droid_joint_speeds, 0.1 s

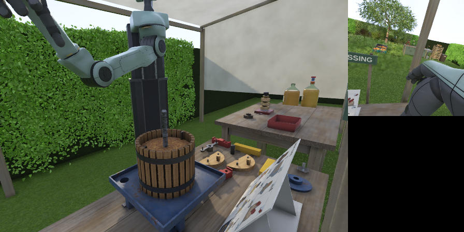R joints 50 65 82 56 -109 -4, 638 -359 615, 24 41 -88, 97 -4 25, 115, tips 19 -13 148, 27 125 149, 5 126 150, -16 126 145. Torso joints 594. Base. Camera 1071 -255 519, -91 33 -26, 35 94 -3

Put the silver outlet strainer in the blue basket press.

[0.00, 0.00, -0.01, 0.00, 0.01, 0.00, 0.00, 0.000, 0.000, 0.000, 0.000, 0.000, 0.000, 0.000, 0.000, 0.000, 0.000, 0.000, 0.000, 0.000, 0.001, 0.000, 0.27]
